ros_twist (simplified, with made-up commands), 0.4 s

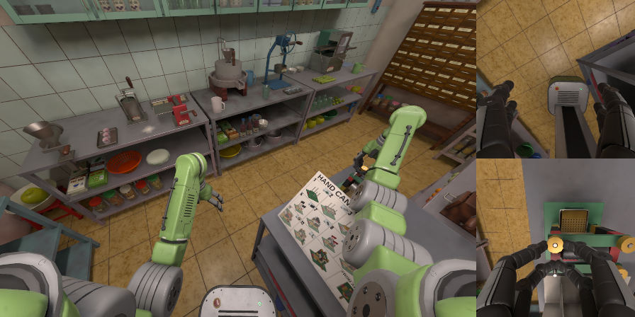R 567 -540 174, 0 0 -100, -87 -50 0, 19, tips 18 -18 146, 18 17 146, -18 4 146, -18 -6 146. L 435 148 88, 0 0 -100, 0 -100 0, 126, tips 18 74 147, 18 -74 147, -18 -74 147, -18 74 147. Base. Camera 114 -1 711, 69 1 -72, 1 -100 0

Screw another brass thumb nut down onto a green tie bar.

right_twist: {linear: {x: 0.013, y: 0.005, z: 0.000}, angular: {x: 0.00, y: -0.01, z: -0.74}}
right_gripper: {position: 0.003}
right_thumb: {thumb_x: 0.000, thumb_y: 0.017, thumb_z: -0.015}
right_index: {index_x: 0.000, index_y: -0.022, index_z: -0.024}
right_middle: {middle_x: 0.000, middle_y: -0.020, middle_z: -0.027}
right_ring: {ring_x: 0.000, ring_y: 0.022, ring_z: -0.027}
left_twist: {linear: {x: 0.000, y: 0.000, z: 0.000}, angular: {x: 0.00, y: 0.00, z: 0.00}}
left_gripper: {position: 0.126}
left_thumb: {thumb_x: 0.000, thumb_y: 0.000, thumb_z: 0.000}
left_index: {index_x: 0.000, index_y: 0.000, index_z: 0.000}
left_middle: {middle_x: 0.000, middle_y: 0.000, middle_z: 0.000}
left_ring: {ring_x: 0.000, ring_y: 0.000, ring_z: 0.000}
cmd_vel: {linear: {x: 0.000, y: 0.000}, angular: {z: 0.000}}
